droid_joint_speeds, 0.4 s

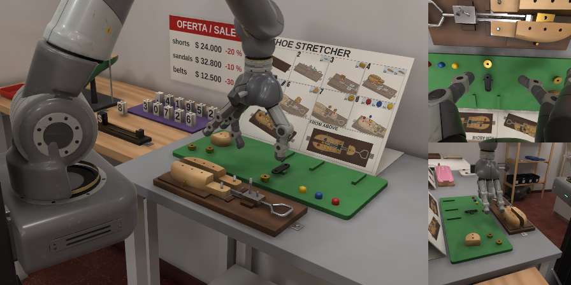R joints 12 23 25 114 -29 53 -96, 538 76 91, 2 -2 -100, -25 97 -2, 88, tips 0 -63 176, 30 124 157, 0 48 177, -30 125 157. Torso joints 744. Camera -159 -745 547, 53 75 -39, 82 -57 1

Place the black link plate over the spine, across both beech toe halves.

[0.06, 0.27, -0.05, -0.30, -0.06, 0.10, -0.22, 0.63, 0.000, 0.026, -0.003, 0.000, 0.000, 0.000, 0.000, -0.037, -0.033, 0.000, 0.000, 0.000, 0.000]
